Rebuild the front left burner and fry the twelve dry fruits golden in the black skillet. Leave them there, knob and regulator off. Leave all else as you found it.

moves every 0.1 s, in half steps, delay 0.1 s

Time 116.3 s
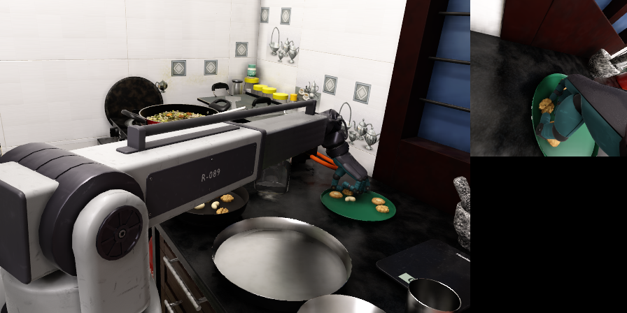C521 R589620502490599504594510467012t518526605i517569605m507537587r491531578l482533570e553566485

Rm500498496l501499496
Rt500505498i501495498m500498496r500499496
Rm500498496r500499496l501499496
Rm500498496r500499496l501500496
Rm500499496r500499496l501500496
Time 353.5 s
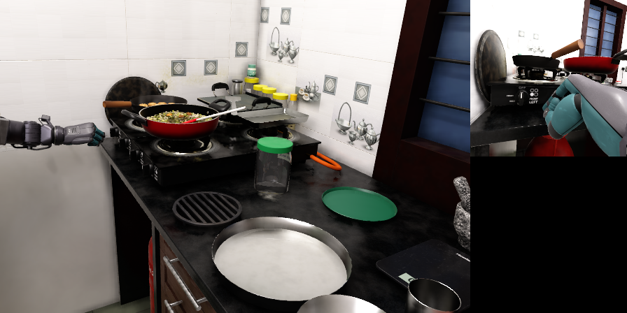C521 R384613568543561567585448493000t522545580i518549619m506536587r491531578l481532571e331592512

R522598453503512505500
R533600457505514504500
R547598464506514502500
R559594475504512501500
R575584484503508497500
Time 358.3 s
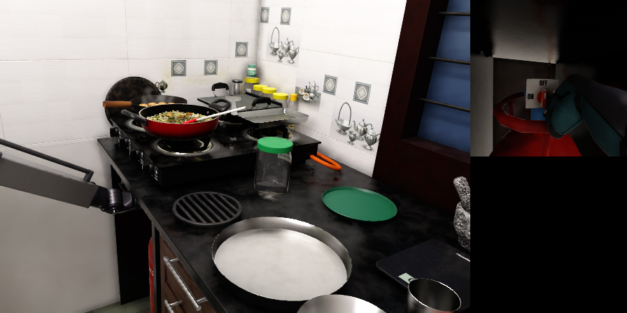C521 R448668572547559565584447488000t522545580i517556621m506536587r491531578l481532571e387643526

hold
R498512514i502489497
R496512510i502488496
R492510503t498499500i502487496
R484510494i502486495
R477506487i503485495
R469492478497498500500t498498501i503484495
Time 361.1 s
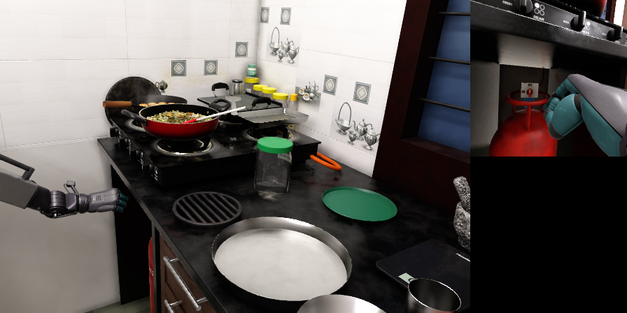C521 R408659545547560565584446490000t521545580i518549619m506536587r491531578l481532571e349631497

hold
R498500496
hold
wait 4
R504500498
hold
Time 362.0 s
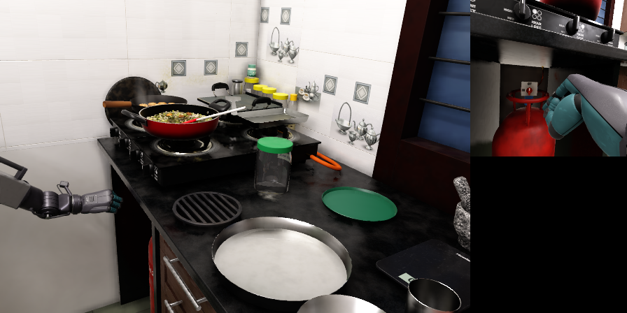C521 R405659544546560565584447490000t521545580i518549619m506536587r491531578l481532571e348630496

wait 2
Rt500500502i500503501
Rt499497514i499516504m500506511r500501503l500500501
Rt496479535i499530504m498522527r499508523l499504513
Rt494458538i502545499m497552534r497536541l494523530
Rt495453525i504534498m499558523r494563536l491552530
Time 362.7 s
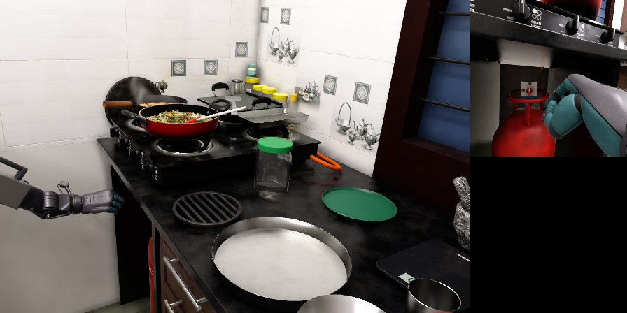C521 R406659544546560565584447490012t519535607i517573623m505550608r491536594l480534580e348630496

Rt498467508i504522496m500543508r498558517l492557515
Rt499482500m501522499r501537500l497541499
Rm500508499r501516497l501518495
Rr500508498l501510495
Ri500501500
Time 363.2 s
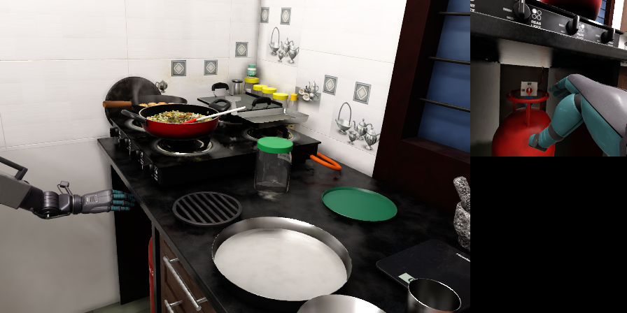C521 R406659544546560565584447490093t515491622i521603619m504605623r487603620l472597601e348630496

Rt500499500
hold
hold
hold
hold
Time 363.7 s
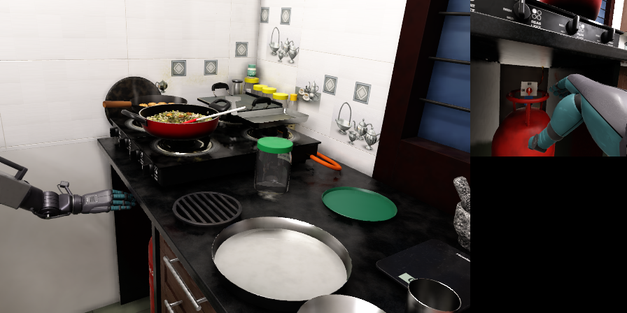C521 R406659544546560565584447490093t515490622i521603619m504605623r487606619l472601598e348630496

hold
hold
hold
hold
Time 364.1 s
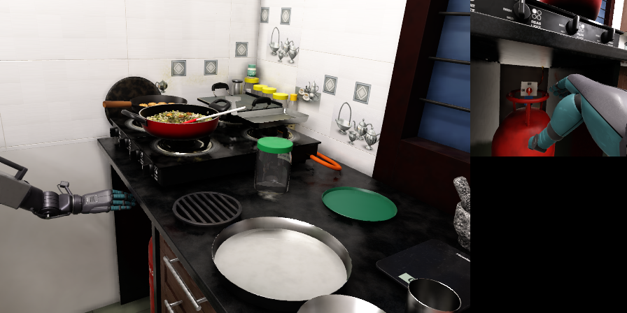C521 R406659544546560565584447490093t515490622i521603619m504605623r487606619l472601598e348630496

hold
hold
hold
hold
hold
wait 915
done
